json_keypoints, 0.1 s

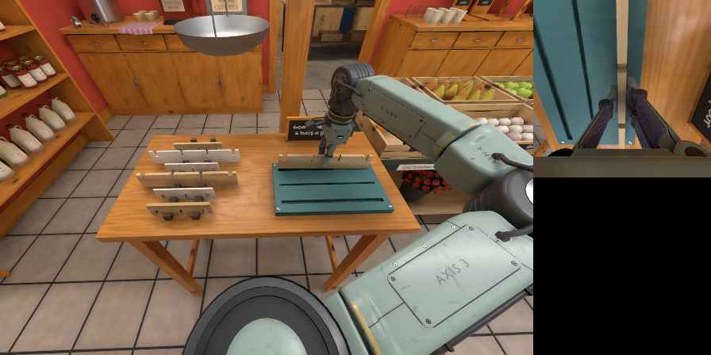R 702 -186 61, 0 3 -100, 100 3 0, 9. Base. Head 0 48. Camera 235 0 496, 67 0 -74, 0 -100 0
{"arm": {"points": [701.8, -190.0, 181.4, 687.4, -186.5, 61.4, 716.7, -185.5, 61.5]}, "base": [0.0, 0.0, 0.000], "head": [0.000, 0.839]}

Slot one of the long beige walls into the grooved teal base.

{"arm": {"points": [701.8, -192.0, 176.4, 691.8, -188.4, 56.4, 712.3, -187.7, 56.5]}, "base": [-0.1, -0.1, 0.000]}
